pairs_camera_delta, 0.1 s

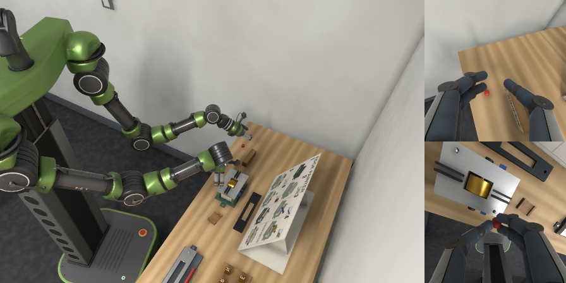R 27 168 1359, -1 76 65, 2 65 -76, 4, tips 0 -11 144, 12 10 146, -12 9 146. L 173 -41 1553, 58 17 80, 57 61 -55, 28, tips 0 23 146, 12 -22 146, -12 -22 147. Base. Camera 1229, 1 -68 -74

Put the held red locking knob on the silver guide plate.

R: position x=+3 y=+7 z=+5 rotation rx=+0.3 ry=+0.1 rz=-0.1 grip=-4 thumb thumb_x=+0 thumb_y=+12 thumb_z=-5 index index_x=+0 index_y=-10 index_z=-4 middle middle_x=+0 middle_y=-12 middle_z=-5 | L: position x=+0 y=+0 z=+0 grip=+1 thumb thumb_x=+0 thumb_y=+0 thumb_z=+0 index index_x=+0 index_y=+0 index_z=+0 middle middle_x=+0 middle_y=+0 middle_z=+0 | base forward=+0 left=+0 turn_left=+0.0
